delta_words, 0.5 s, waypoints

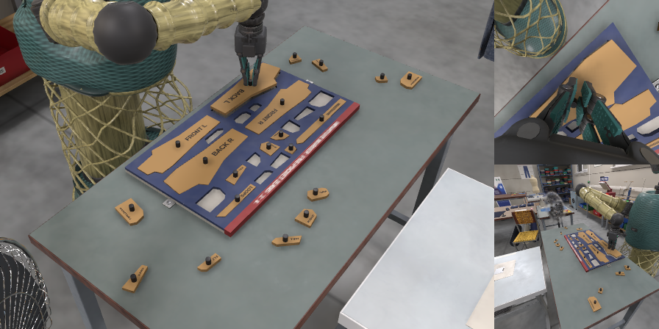R 4 954 1309, 0 100 0, 99 0 -12, 11. Base. Camera 996, 0 71 71, 100 1 0

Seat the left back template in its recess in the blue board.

R down 7 away 1 close 11 B500500500
